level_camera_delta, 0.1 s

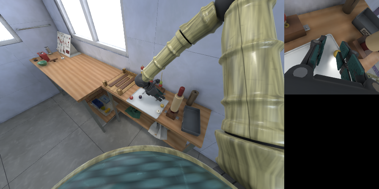R 145 549 511, 65 75 9, 18 -5 -98, 37. Head -6 46. Camera 642, 0 72 70, 100 0 0

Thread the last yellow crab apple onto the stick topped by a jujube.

R505506484502520501500
